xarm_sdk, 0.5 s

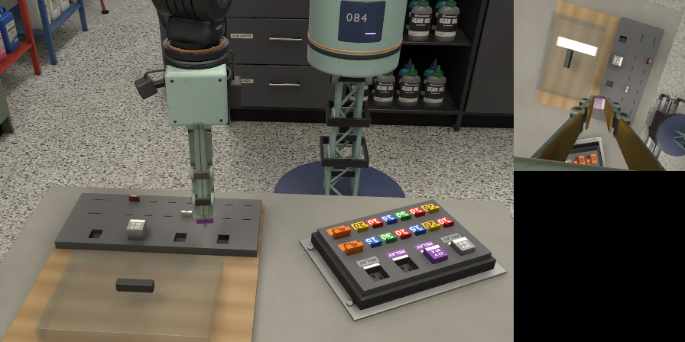R 1003 -330 126, 0 -1 -100, -99 -13 0, 27. Base. Camera 1729 -198 659, -84 -5 -55, -6 100 0
arm.set_servo_cartesian([1003.0, -329.9, 126.5, -179.9, -0.7, -82.4])
arm.set_gripper_position(128)
base.move(0.0, 0.0, 0.0)

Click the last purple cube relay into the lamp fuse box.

arm.set_servo_cartesian([1018.3, -205.4, 129.5, -179.9, 0.0, -74.4])
arm.set_gripper_position(0)
base.move(0.0, 0.1, 0.0)
